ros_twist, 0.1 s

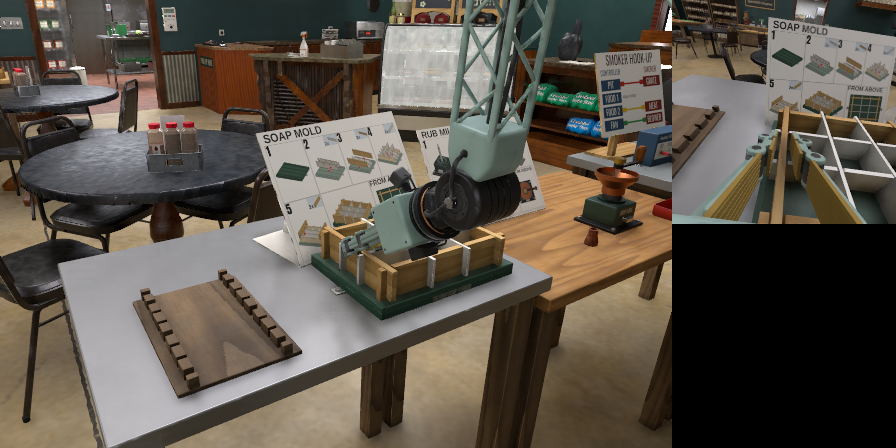R 859 -197 93, 83 0 -55, 1 -100 0, 26. Base. Camera 117 307 510, 79 -48 -38, -52 -85 1

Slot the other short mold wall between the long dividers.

twist: {linear: {x: -0.001, y: 0.000, z: 0.050}, angular: {x: 0.00, y: 0.00, z: 0.00}}
gripper: {position: 0.026}
cmd_vel: {linear: {x: 0.000, y: 0.000}, angular: {z: 0.00}}
